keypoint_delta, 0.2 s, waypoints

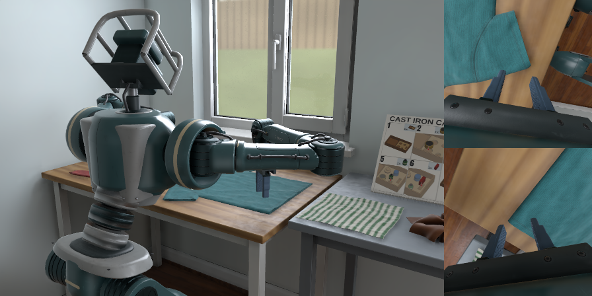R 129 456 1245, 0 100 1, -27 -1 96, 46. L -204 449 1385, 0 100 0, -58 0 -82, 45. Base. Camera 1291, 0 24 97, 100 1 0

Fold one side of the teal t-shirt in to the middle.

R505511498495500504503500497 L501513493495500504507500495 B500500500
